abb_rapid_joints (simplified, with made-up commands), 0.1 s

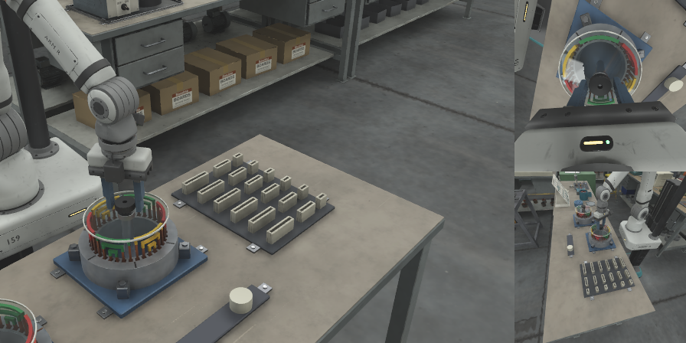R joints -18 4 129 0 47 -111, 404 113 1004, 0 0 -100, 78 63 0, 48. Torso joints 485. Camera 1246 -345 1675, -60 59 -54, 68 73 3
MoveAbsJ [-18.1,4.1,128.9,0.0,47.2,-110.7], v10, fine, tool0;
g_MoveTo 48.4;
Set_torso [485.2];

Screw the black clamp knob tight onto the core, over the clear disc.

MoveAbsJ [-18.1,4.2,128.8,0.0,47.1,-110.4], v10, fine, tool0;
g_MoveTo 10.1;
